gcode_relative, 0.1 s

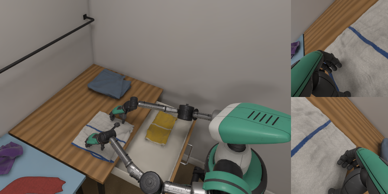R 731 -127 868, -2 -2 -100, 100 9 -2, 59, tips 15 10 125, 21 84 125, 4 84 125, -12 85 122, -27 87 109. L 740 106 871, 0 0 -100, -99 11 0, 60, tips 15 -10 124, 21 -84 126, 4 -84 125, -13 -85 122, -28 -87 109. Base. Camera 267 681 1952, 25 -70 -67, -91 -41 9

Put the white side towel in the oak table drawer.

T1 G91 G1 X0.0 Y-0.1 Z-1.2 A0.0 B0.0 C0.0 S59.7
T2 G91 G1 X0.0 Y0.0 Z0.0 A0.0 B0.0 C0.0 S60.2
